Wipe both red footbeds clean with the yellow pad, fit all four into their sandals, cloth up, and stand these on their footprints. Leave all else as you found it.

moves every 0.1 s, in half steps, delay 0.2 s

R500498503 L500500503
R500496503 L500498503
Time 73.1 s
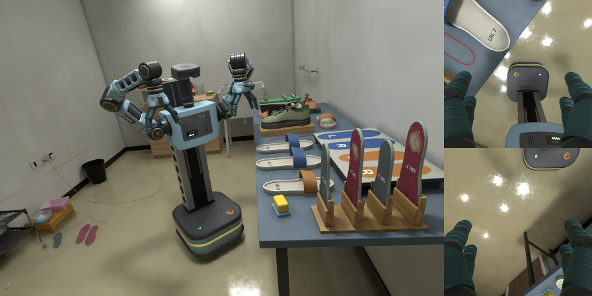C521 R430561492500600500585499553112t519434631i519566631m481566631r481434631e369531529 L518565529500600500415500448112t519566631i519434631m481434631r481566631e528528603

R500492503e501492498 L500492503e500494497
R500482503e501484498 L500482503e500484497
R500472503e501472498 L500472503e501472498
R500462503e501462498 L500464503e501464498
R500454503e501454498 L500454503e500454497
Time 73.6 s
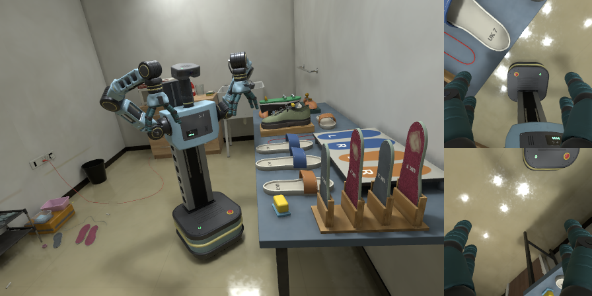C521 R430559492500600500585499553112t519434631i519566631m481566631r481434631e369529529 L518563529500600500415500448112t519566631i519434631m481434631r481566631e528526603

R500446503e503448500 L500446503e500450497
R500438503e504444501 L499436502e497446495
R499434502e504442501 L499434502e497446495
R500436503e504442501 L500438503e498446496
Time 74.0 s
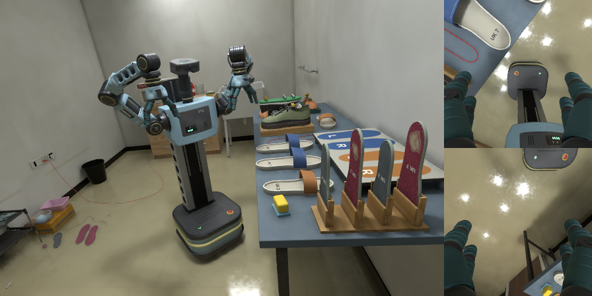C521 R431551492500600500585499553112t519434631i519566631m481566631r481434631e369521529 L518555529500600500415500448112t519566631i519434631m481434631r481566631e528517603

R500442503e503444500 L500444503e500446497
R500446503e501446498 L500446503e500446500
R500446503e501446498 L500446503e498446499
R500444503e501446498 L500444503e500448497
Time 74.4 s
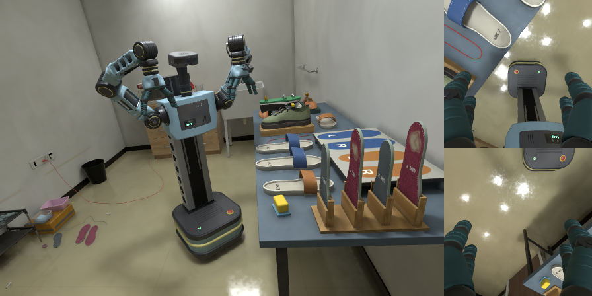C521 R430540492500600500585499553112t519434631i519566631m481566631r481434631e369511529 L518545529500600500415500448112t519566631i519434631m481434631r481566631e528508603

R500444503e503446500 L500444503e500448497
R500446503e501446498 L500446503e501448498
R500444503e501446498 L500446503e500446497
R500446503e501446498 L500446503e501446498
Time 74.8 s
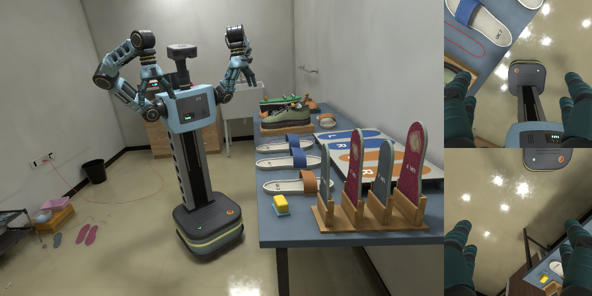C521 R430531492500600500585499553112t519434631i519566631m481566631r481434631e369502529 L518535529500600500415500448112t519566631i519434631m481434631r481566631e528499603

R500444503e501446498 L500444503e500446497
R500446503e501446498 L500446503e501446498
R500444503e501446498 L500444503e500446497
R500446503e501446498 L500446503e501446498
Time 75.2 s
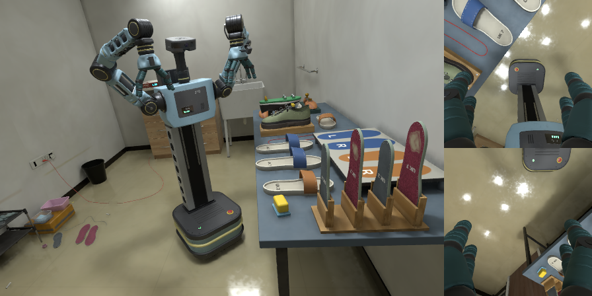C521 R430522492500600500585499553112t519434631i519566631m481566631r481434631e369493529 L518526529500600500415500448112t519566631i519434631m481434631r481566631e528489603

R500444503e503444500 L500444503e500446497
R500444503e503444500 L499444504e500446497
R499444504e501446498 L499446504e500446500
R499446504e501446498 L500446503e501446498
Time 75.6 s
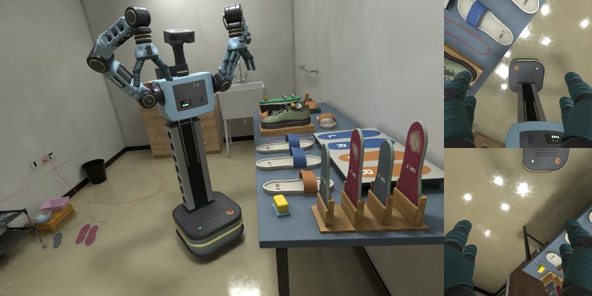C521 R431513492500600500585499553112t519434631i519566631m481566631r481434631e369483529 L518517529500600500415500448112t519566631i519434631m481434631r481566631e528480603

R500442503e503444500 L500444503e500446497
R500442503e503444500 L500444503e500446497
R500444503e501446498 L500446503e500446497
R500446503e501446498 L500446503e500446497
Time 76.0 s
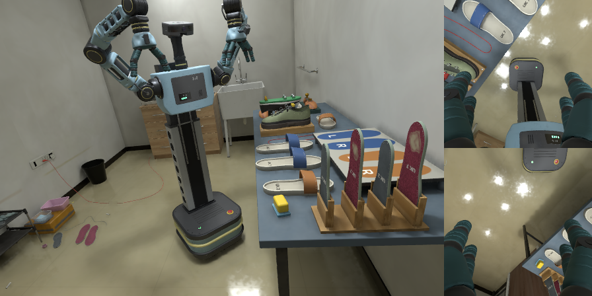C521 R430503492500600500585499553112t519434631i519566631m481566631r481434631e369474529 L518507529500600500415500448112t519566631i519434631m481434631r481566631e528471603

R500444503e501446498 L500444503e500446497
R500444503e503444500 L500442503e500446497
R500446503e501446498 L500444503e500446497
R499446504e501446498 L499446504e501446498
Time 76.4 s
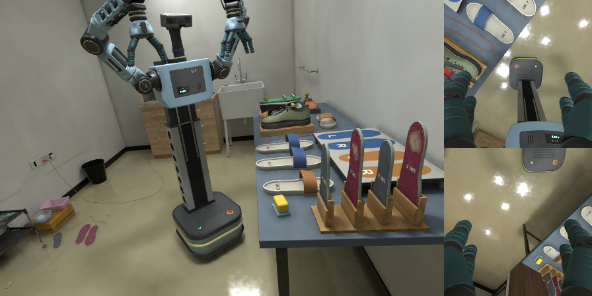C521 R430494492500600500585499553112t519434631i519566631m481566631r481434631e369465529 L518498529500600500415500448112t519566631i519434631m481434631r481566631e528461603

R499448504e500448497 L499450504e501448498
R500454503e498450499 L500454503e503448500
R500462503e497456497 L500462503e503454500
R500472503e500468497 L500472503e503466500
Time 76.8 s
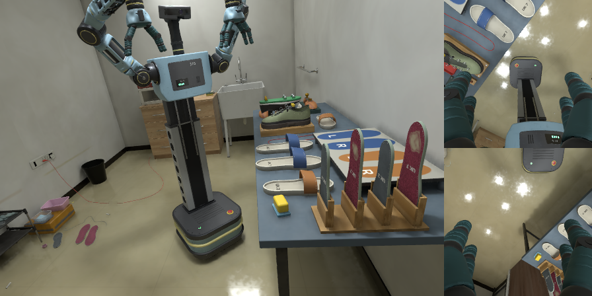C521 R430485492500600500585499553112t519434631i519566631m481566631r481434631e369456529 L518489529500600500415500448112t519566631i519434631m481434631r481566631e528452603

R500482503e501482498 L500484503e501482498
hold
hold
hold
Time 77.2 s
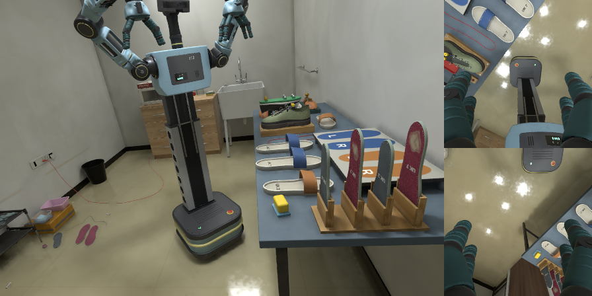C521 R431481492500600500585499553112t519434631i519566631m481566631r481434631e368451529 L518485529500600500415500448112t519566631i519434631m481434631r481566631e528448603

R499498504 E500502
E502519
E506548
E510581
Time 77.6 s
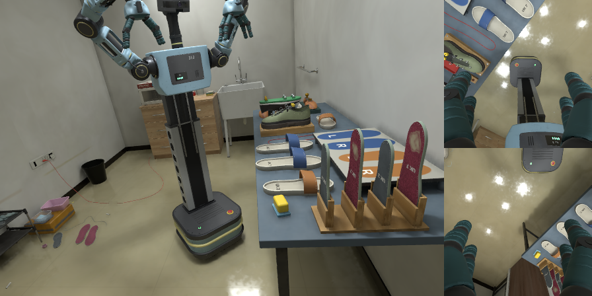C521 R430481492500600500585499553112t519434631i519566631m481566631r481434631e368451529 L518485529500600500415500448112t519566631i519434631m481434631r481566631e528448603

E512606
E513613
E512601
E508571
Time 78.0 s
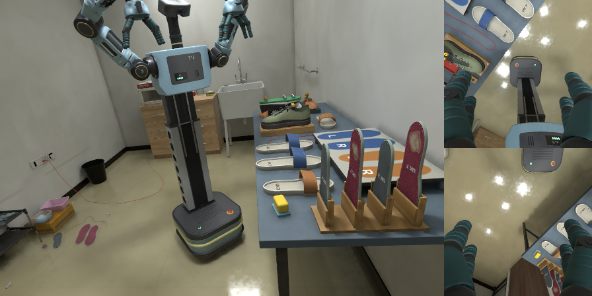C521 R430481492500600500585499553112t519434631i519566631m481566631r481434631e368451529 L518485529500600500415500448112t519566631i519434631m481434631r481566631e528448603

hold
hold
hold
hold
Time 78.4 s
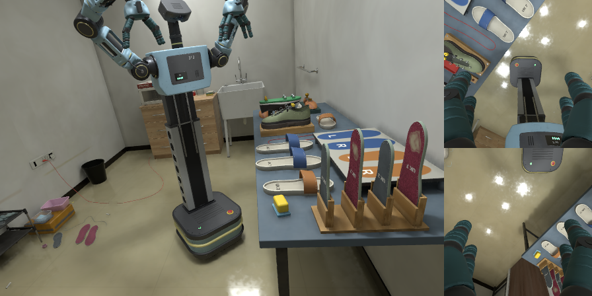C521 R430481492500600500585499553112t519434631i519566631m481566631r481434631e368451529 L518485529500600500415500448112t519566631i519434631m481434631r481566631e528448603

hold
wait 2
B501498503
B504494510
B509488521
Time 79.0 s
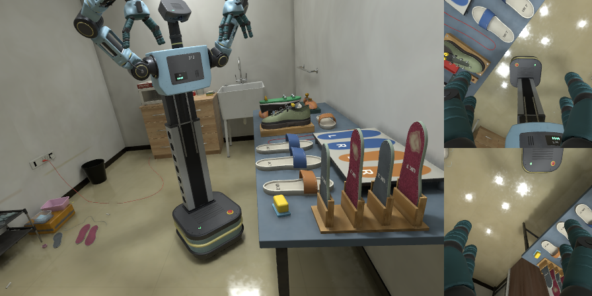C521 R431481492500600500585499553112t519434631i519566631m481566631r481434631e369451528 L518485529500600500415500447112t519566631i519434631m481434631r481566631e528448603

B514481532
B518476541
B522471550
B525467558
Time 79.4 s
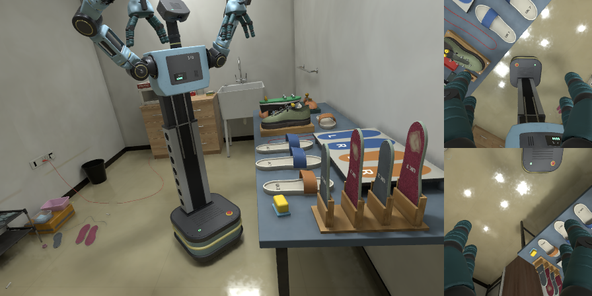C521 R438480484500600500580500560112t519434631i519566631m481566631r481434631e373451514 L522485529500600500420500440112t519566631i519434631m481434631r481566631e525448602

B528463565
B531460570
B534457575
B535456578
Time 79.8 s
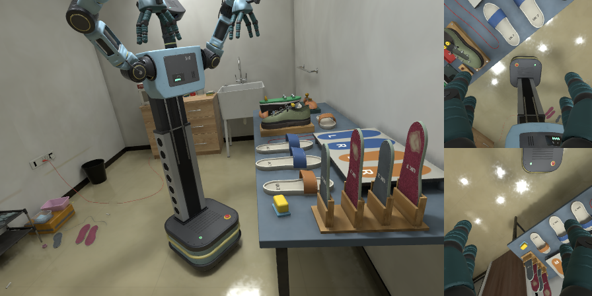C521 R456480467500600500567499574112t519434631i519566631m481566631r481434631e386451485 L530485527500600500433500426112t519566631i519434631m481434631r481566631e519448601

B536455580
B536455580
B535456578
B534457575
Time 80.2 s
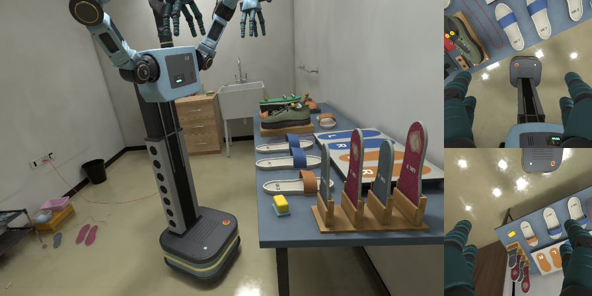C521 R482481451500600501547499588112t519434631i519566631m481566631r481434631e410451453 L540485527500600500453500412112t519566631i519434631m481434631r481566631e511448597

B532459571
B529463566
B526467560
B523470552
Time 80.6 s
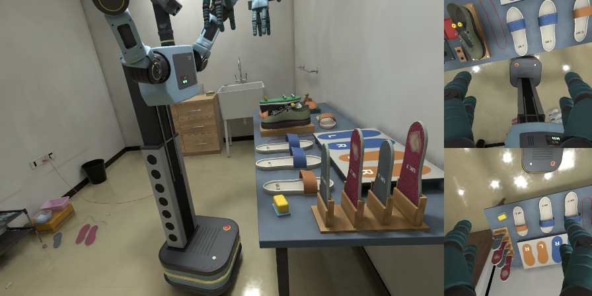C521 R509481443500600501527499596112t519434631i519566631m481566631r481434631e438451429 L548485530500600500473500404112t519566631i519434631m481434631r481566631e506448592

B519475543
B514481533
B509486523
B505492513
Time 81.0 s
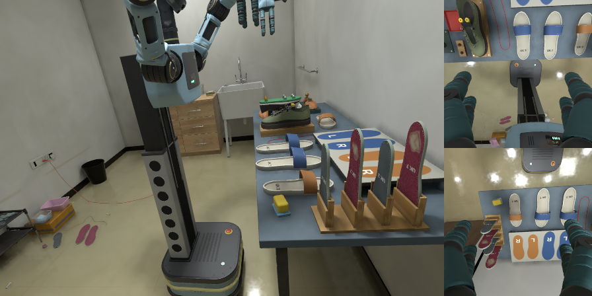C521 R527481442500600501513499599112t519434631i519566631m481566631r481434631e458451418 L554485533500600500487500401112t519566631i519434631m481434631r481566631e503448589

hold
hold
hold
hold
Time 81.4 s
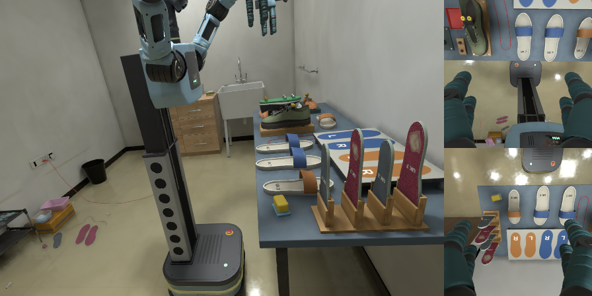C521 R528480442500600501511499599112t519434631i519566631m481566631r481434631e461451416 L554485534500600500488500401112t519566631i519434631m481434631r481566631e502448588

hold
hold
hold
hold
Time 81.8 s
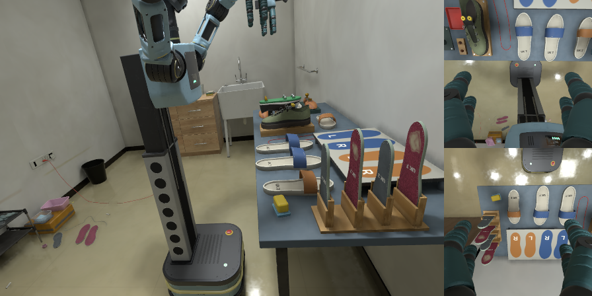C521 R529481442500600501512499599112t519434631i519566631m481566631r481434631e461451416 L554485534500600500488500401112t519566631i519434631m481434631r481566631e502448588

hold
R498500502
R503512492502498500500
R511532475506494499500
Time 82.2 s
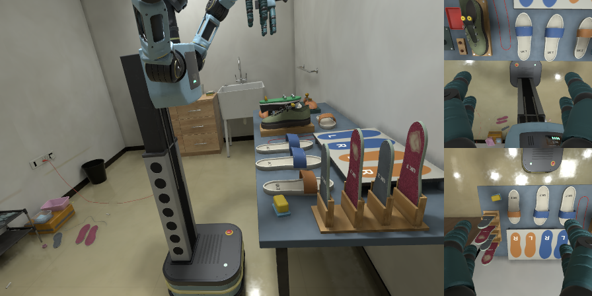C521 R529481442500600501511499599112t519434631i519566631m481566631r481434631e461451416 L554485534500600500488500401112t519566631i519434631m481434631r481566631e502448588

R522562454510488497500e508544455
R529594433513484494500e508570435
R530628419517480492500e504596420
R527658413520476488500e493620414
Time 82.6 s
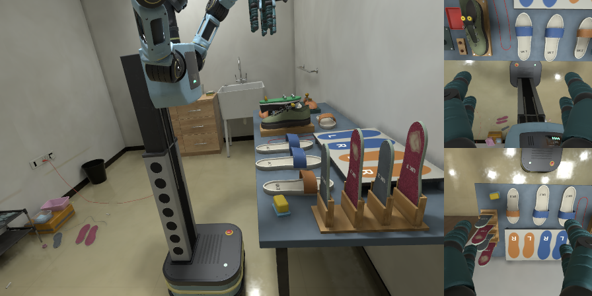C521 R532489436501600506506494600112t519434631i519566631m481566631r481434631e462458410 L554485534500600500488500401112t519566631i519434631m481434631r481566631e502448588

R519684414520474486500e480640417
R506704422520472482500e465656427
R490714436519474478500e447664443
R474712454517476476500
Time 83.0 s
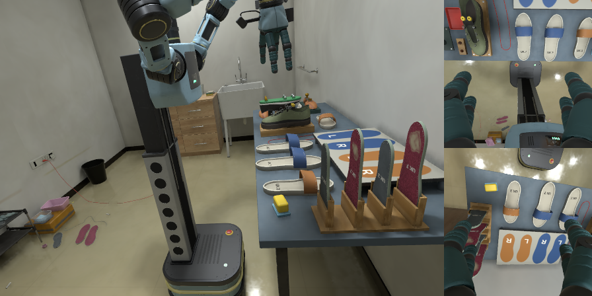C521 R536519421506598518490482598112t519434631i519566631m481566631r481434631e459480396 L554485534500600500488500401112t519566631i519434631m481434631r481566631e502448588

R461700471513478473500
R451680486509480475500e415638499
R450654498505484476500
R449624502503490480500
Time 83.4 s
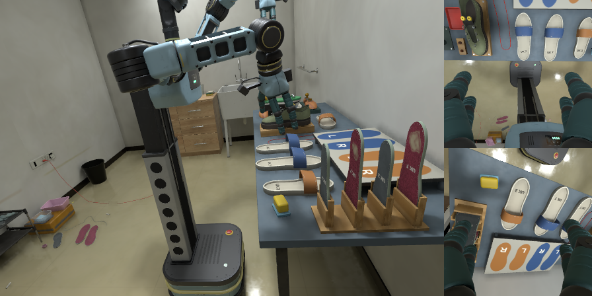C521 R532554414517594529474475593112t519434631i519566631m481566631r481434631e447507391 L554485534500600500488500401112t519566631i519434631m481434631r481566631e502448588

R457590505500494482500
R469560506500496488500
R481532506499498492500
hold
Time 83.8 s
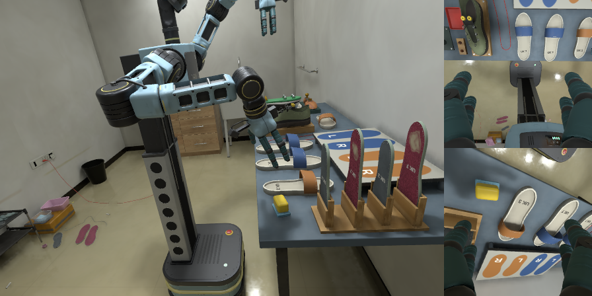C521 R525572415525592532467478592112t519434631i519566631m481566631r481434631e434521395 L554485534500600500488500401112t519566631i519434631m481434631r481566631e502448588

hold
hold
hold
R498498502
hold
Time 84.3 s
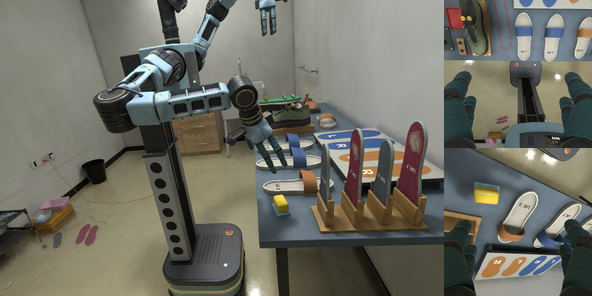C521 R524574415526591531466478592112t519434631i519566631m481566631r481434631e433523396 L554485534500600500488500401112t519566631i519434631m481434631r481566631e502448588

hold
R498498504
hold
R496496503
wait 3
R496496499496508483500t500506500i500494500m500494500r500506500 L487526504497498510500
R494498497494518467500t500512500i500488500m500488500r500512500 L475558507493496521500
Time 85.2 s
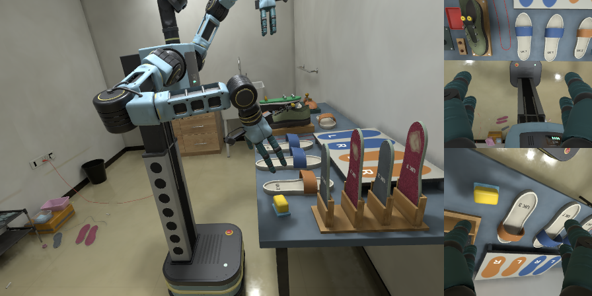C521 R523573415526591531466478592112t519434631i519566631m481566631r481434631e432523396 L554485534500600500488500401112t519566631i519434631m481434631r481566631e502448588

R491524491490528452500t500512500e405568569 L458602511487494539500
R490556487489532444500t500511500i500489500m500489500r500511500e396570588 L446632513484492550500
R488600482489532446500t500502501i500496501m500496501r500504501e407566597 L440652515480490560500
R488630482490528452500t500510501i500483501m500483501r500517501e430564594 L438660514480490562500e557586562
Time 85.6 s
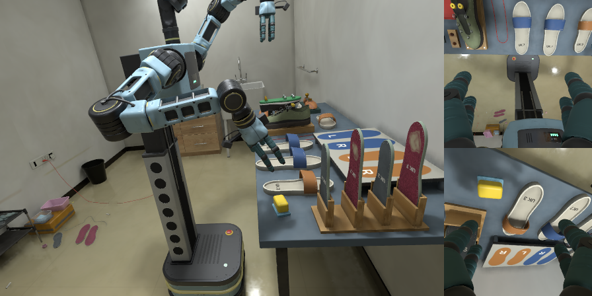C521 R523575413546585524473487595093t519446631i519555631m481555631r481445631e419533405 L549496534486599496491494401112t519566631i519434631m481434631r481566631e506453594

R490630485491522463500t500502500i500497500m500497500r500503500 L436662512480488564500e561604562
R491608489493516473500t500511500i500485500m500485500r500515500 L434664512480488562500e559620560
R493568495494510483500t500497499i500503499m500503499r500497499 L428660511480486562500
Rt500497499i500504499m500504499r500496499 L420654510480484562500e536628549
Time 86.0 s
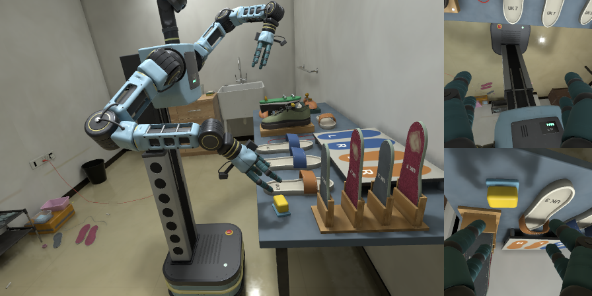C521 R523595410570571511486498599076t519453632i519545632m481545632r481455632e410542419 L538523536452586483502482402112t519566631i519434631m481434631r481566631e516469604

Rt500495499 L410648507482478560500e525628543
L401640504486474559500e510632546
L389632498488468559500
L378624495490464559500
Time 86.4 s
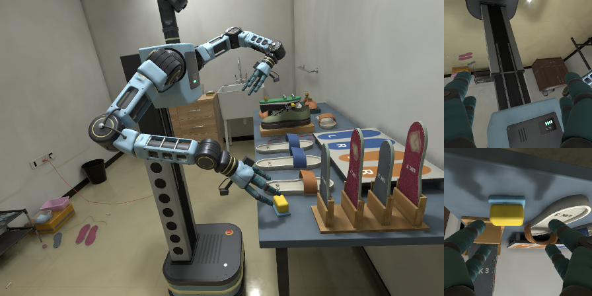C521 R522601409574567508489500599080t519451631i519547632m481547632r481453632e409544421 L524549537428561469520475405112t519566631i519434631m481434631r481566631e521490612

Rm500501500 L370620492495458556500e470620543
Ri500501500r500499500 L368618491499456552500e460614541
L370620492504456547500e453612534
L376624492509456539500e448606528
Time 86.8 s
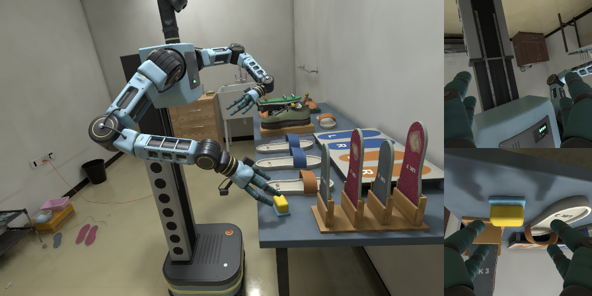C521 R522601409574567508489500599081t519451631i519548631m481548631r481452631e409544421 L504570535420532450547482414112t519566631i519434631m481434631r481566631e518511619

L384630493516456530500
L394638497526458521500
L403644500533460512500
L411650503538462505500
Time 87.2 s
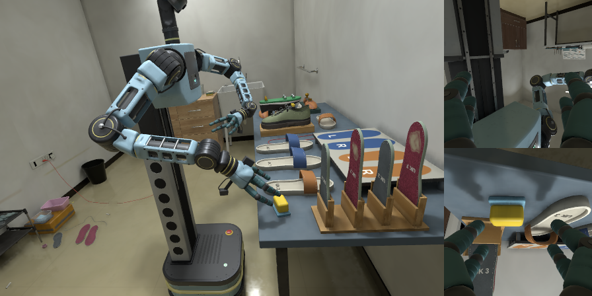C521 R522601409574567508489500599082t519451631i519549631m481549631r481451631e409544421 L483591533429517431570500428112t519566631i519434631m481434631r481566631e509528622

L422652508541466497500
L433656516543470491500
L447658523546474484500
L458660531549476476500
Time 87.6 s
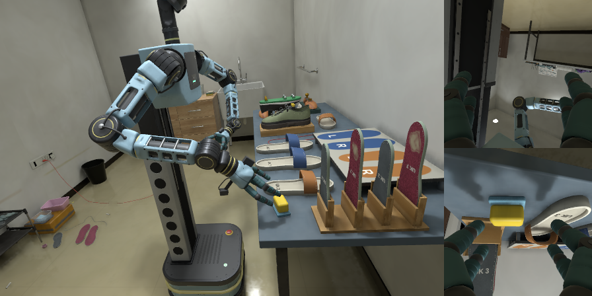C521 R522601409574567508489500599082t519451631i519549631m481549631r481451631e409544421 L469616533444530423583516447112t519566631i519434631m481434631r481566631e501540621

L467660538552480470500
L474660545553484466500
L477654556557486465500
L478646566559486463500
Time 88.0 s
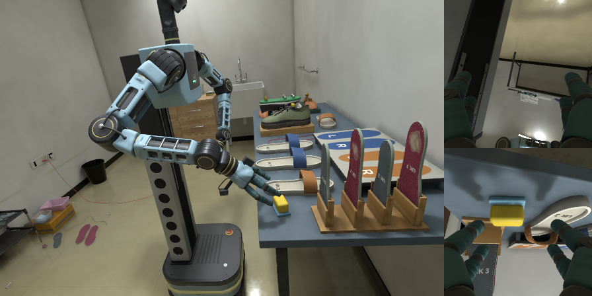C521 R522601409574567508489500599082t519451631i519549631m481549631r481451631e409544421 L463645538460557428591518463112t519566631i519434631m481434631r481566631e494551617

L476634582563488462500e447544471
L474622595568490460500e439544470
L470608613574490461500e436540468
L466598625578490459500e431542457
